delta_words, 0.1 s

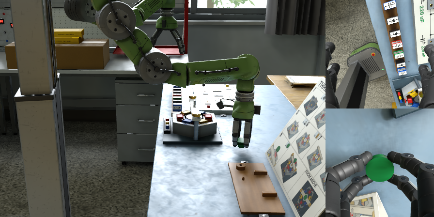R 267 540 1215, 1 100 0, 31 0 95, 21, tips 20 -18 145, 18 19 146, -18 17 145, -18 -17 145. L 18 333 1773, 0 100 0, 95 0 -32, 126, tips 18 74 147, 18 -74 147, -18 -74 147, -18 74 147. Base. Camera 574, 0 33 94, 100 0 0

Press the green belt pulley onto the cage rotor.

R left 12 up 29 away 25 tipaway 0 close 15t499522490i500466482m500471485r500530484 L right 0 B500500500
